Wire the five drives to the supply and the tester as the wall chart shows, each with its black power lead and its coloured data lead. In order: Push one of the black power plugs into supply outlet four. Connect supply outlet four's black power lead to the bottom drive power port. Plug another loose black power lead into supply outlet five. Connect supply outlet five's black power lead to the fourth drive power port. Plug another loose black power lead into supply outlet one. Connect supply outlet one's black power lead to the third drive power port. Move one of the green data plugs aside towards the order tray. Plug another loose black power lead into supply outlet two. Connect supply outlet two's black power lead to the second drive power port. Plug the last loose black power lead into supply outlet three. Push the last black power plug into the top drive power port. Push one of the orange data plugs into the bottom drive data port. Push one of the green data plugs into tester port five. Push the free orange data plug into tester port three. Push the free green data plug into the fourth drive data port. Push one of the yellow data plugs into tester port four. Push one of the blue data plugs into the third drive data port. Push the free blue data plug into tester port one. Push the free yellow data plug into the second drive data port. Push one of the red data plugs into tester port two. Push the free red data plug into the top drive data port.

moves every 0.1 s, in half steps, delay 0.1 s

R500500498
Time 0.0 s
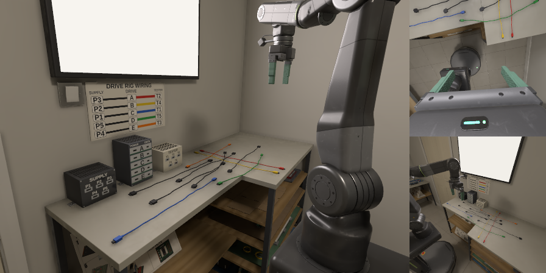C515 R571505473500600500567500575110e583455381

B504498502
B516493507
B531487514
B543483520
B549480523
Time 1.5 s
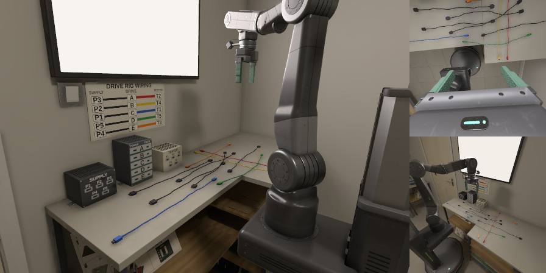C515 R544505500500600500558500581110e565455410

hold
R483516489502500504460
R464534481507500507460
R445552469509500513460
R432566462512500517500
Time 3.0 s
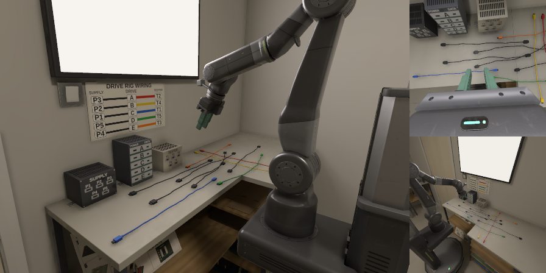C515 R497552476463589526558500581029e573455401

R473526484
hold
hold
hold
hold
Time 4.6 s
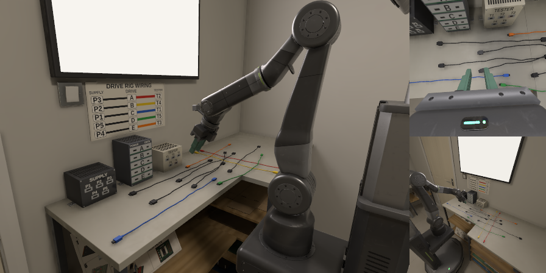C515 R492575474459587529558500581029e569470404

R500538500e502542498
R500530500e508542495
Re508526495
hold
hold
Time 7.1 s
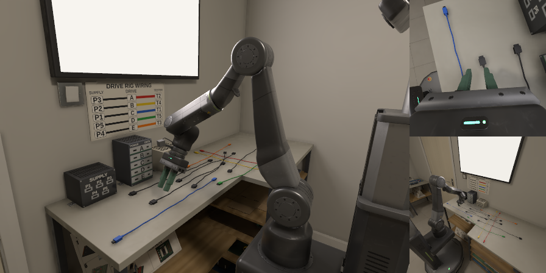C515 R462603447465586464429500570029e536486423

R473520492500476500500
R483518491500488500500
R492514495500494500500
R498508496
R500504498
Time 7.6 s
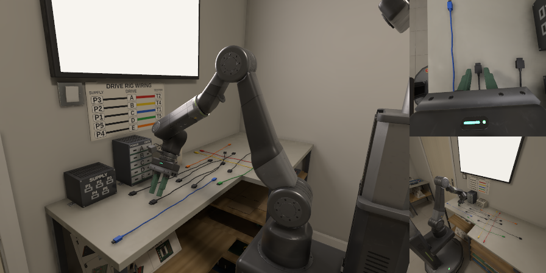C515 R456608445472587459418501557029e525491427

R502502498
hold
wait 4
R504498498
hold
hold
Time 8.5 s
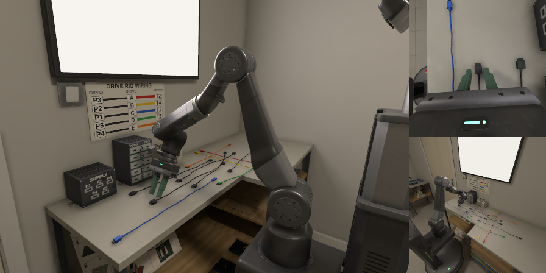C515 R456609445472587459418501558029e524492427

hold
R500512496
R497524494
R495526494
R495518494500498502500
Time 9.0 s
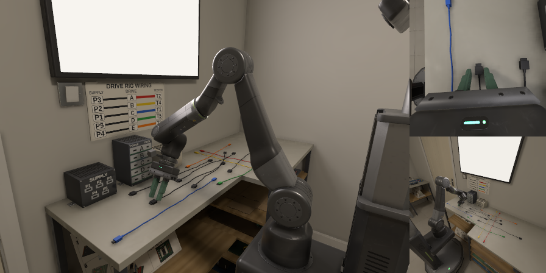C515 R456612444472587459418501558029e523492428

R500512496
R500508498
hold
hold
R500502498500500500472
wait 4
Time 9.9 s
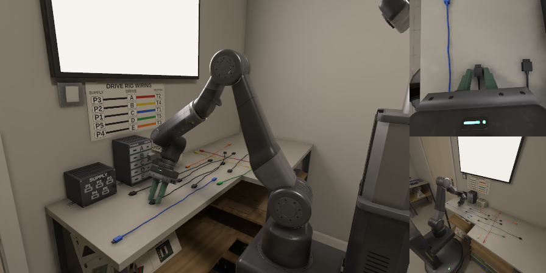C515 R455615444471586458418500557028e521494429

hold
hold
hold
R500488498
R498464498500502500500
R492432495498508502500
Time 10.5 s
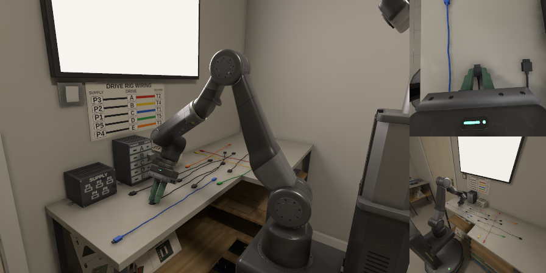C515 R455614444471586458418500557019e521493429

R483406489494514505500
R473390486492520505500
R467382485493522507500
R464380483493524507500
R462380481493524509500
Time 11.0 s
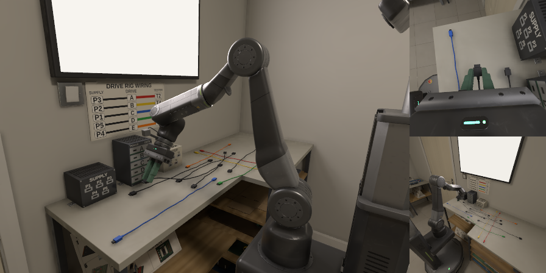C515 R449589441463583460427500568019e534486421

R460382479493524509500
R458382480493524507500
R456384480495526506500
R454386480497526508500
R452384478497524508500
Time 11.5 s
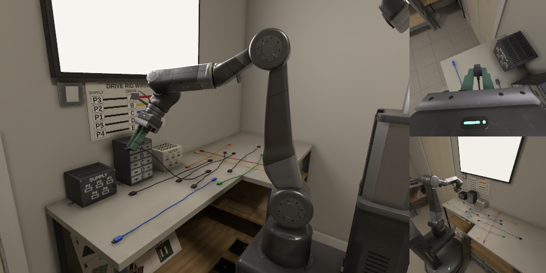C515 R438557436449579465444500583019e546482413

R452386478497524506500
R452388478497526506500
R452388478497526508500
R454390478497524508500
R458394482497524506500
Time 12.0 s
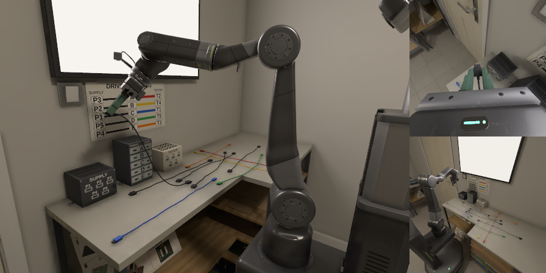C515 R425526430437574477466500594019e548482409

R473412490499520506500
R496436504499516506500
R528464524498512504500
R560492543
R581512555
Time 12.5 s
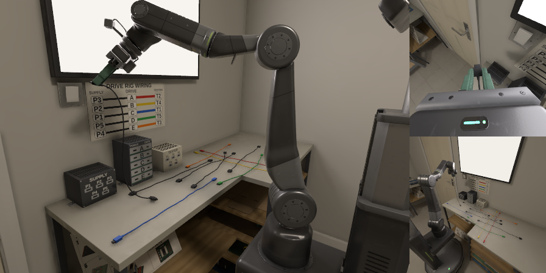C515 R420506430431571487482500598019e548482408

R594524564
R600528568
R602530567
R602530567
R600530568
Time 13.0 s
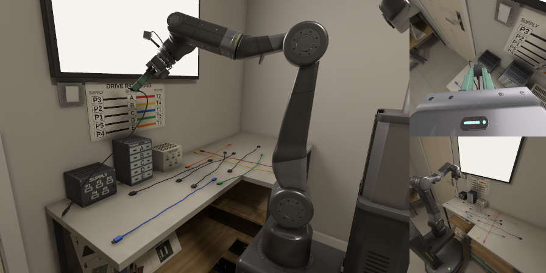C515 R445512447430570487483500598019e566480406

R600530568
R598530566
R598530566
R600528568
R600530568
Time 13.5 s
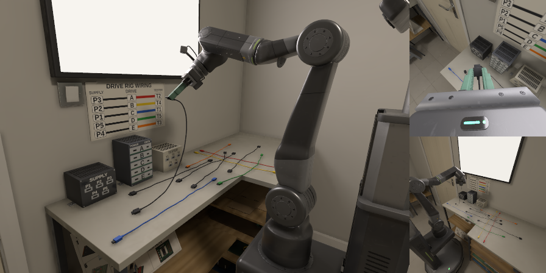C515 R472520465430570487483500598019e573480400

R598530568
R598530570
R598530570
R598532568
R598530568
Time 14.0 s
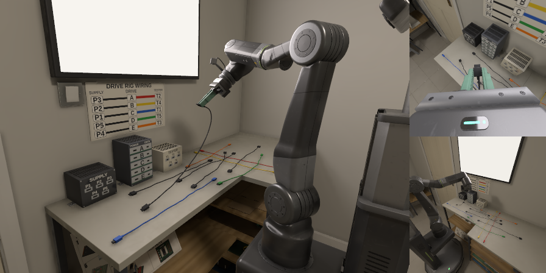C515 R500528483430570487483500598019e569480401

R592530564
R577530556500502498500
R549532536500504498500
R513536513502508496500
R475542486501510494500
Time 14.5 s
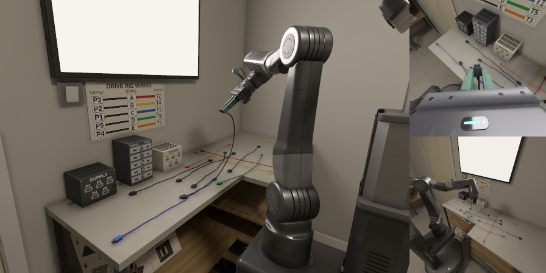C515 R522536497430570488484501599019e566480411

R441544463501514494500
R419546451501516494500
R409548442501516494500
R407550442499518494500
R407550442499518494500
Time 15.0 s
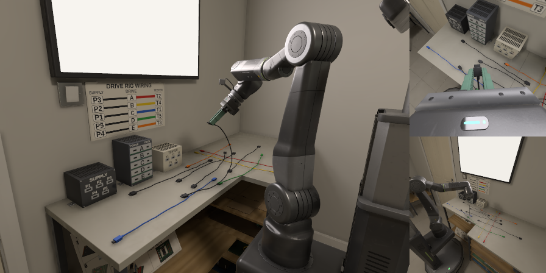C515 R506549488433574497496500600019e568480403

R407550442499518494500
R404552440499518494500
R407554442499518494500
R407556442499516494500
R407556444500516496500
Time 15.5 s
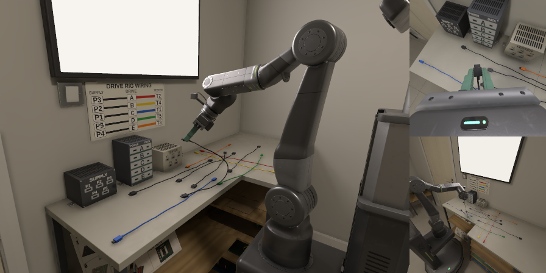C515 R481563473438578508513500599019e571480402

R407558444500518496500
R409558444497518494500
R409560442497518494500
R409562444498518496500
R409562444498516496500
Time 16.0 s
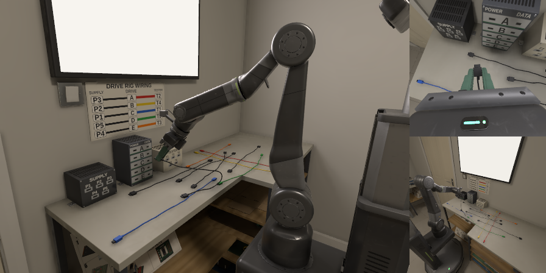C515 R456579458445582517529500596019e555481409

R428548456498512496500
R464524479
hold
hold
hold
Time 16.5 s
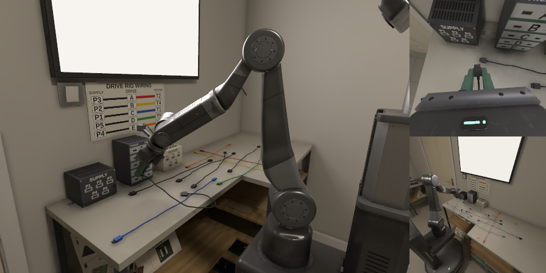C515 R441589449449583520537501593019e539484410

hold
hold
R500500502
hold
hold
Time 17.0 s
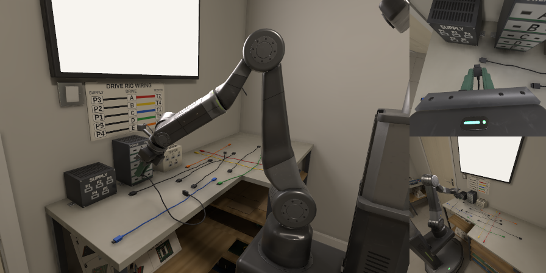C515 R442589450449583520537501593019e539484410

hold
R464526477500508498500
R428552454500516496500
R409566444497518494500
R413562447498516496500
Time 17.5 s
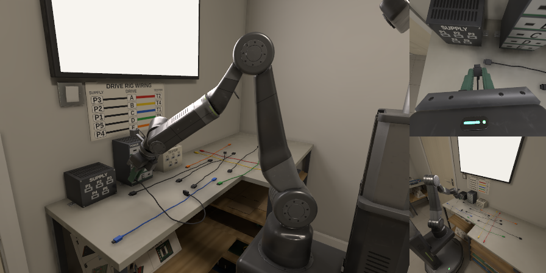C515 R434595445452584523543500590019e529487409

R418556457498516498500
R425546470498516498500
R443530489498514500500
R460516503498508500500
R479504510500504500500
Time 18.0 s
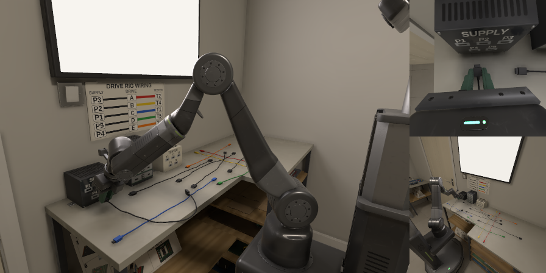C515 R412609436458586528556500583019e506499405

R489500509
R494496505500500502500
R498496502
hold
hold
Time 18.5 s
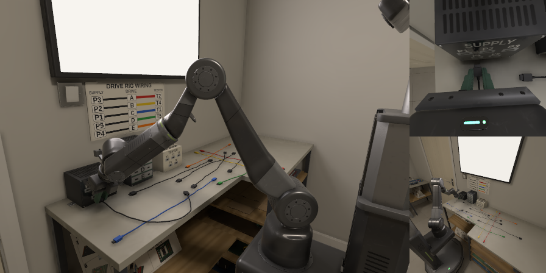C515 R408610437459586529558500582019e503502406

R493496509
R485494515
R487496515
R489496511
R489498509
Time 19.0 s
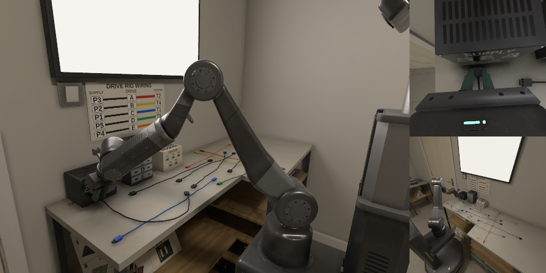C515 R406609440458586529557500582019e501503407

R487496511
R481496514
R479498516502500502500
R483498514
R487498511
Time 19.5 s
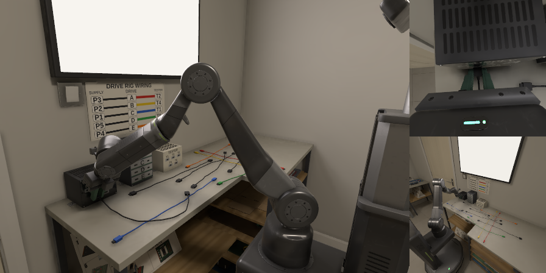C515 R404609441461588528558500582019e499505408

R496498504
R504498500
R506498497
R506498499
hold
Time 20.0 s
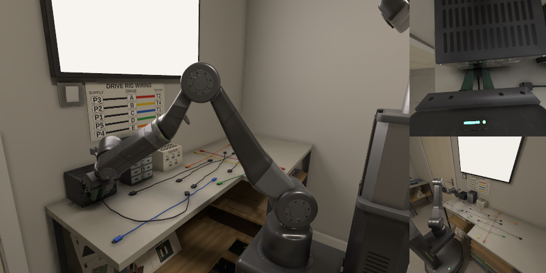C515 R404609441459586529558500582019e500504407

hold
R506496499500500500510
hold
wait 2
R504498500
hold
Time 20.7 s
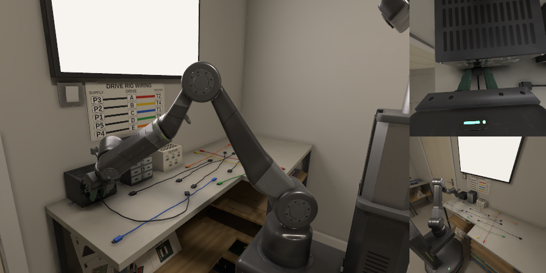C515 R404609441459586529558500582029e500504407

R510490499500502500500
R524472494
R550466498500508500500
R581476509500520500500
R604488519500528500500
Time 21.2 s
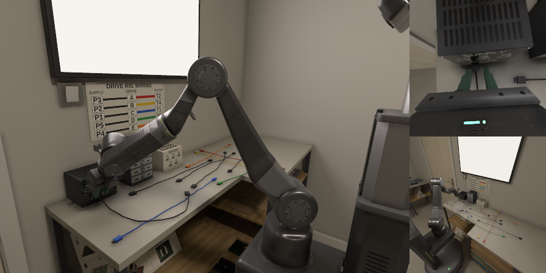C515 R410605440460586530560500580029e505500407

R617496526500532500500
R623500529500532500500
R623502531500534500500
R623500531500534500500
R625500529500534500500
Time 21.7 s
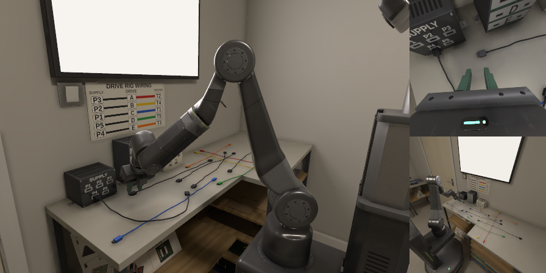C515 R440604447470586541580500560029e522490408

R625500529500534498500
R623502529500534498500
R615504528498532500500
R605504527500530500500
R582508523500524498500
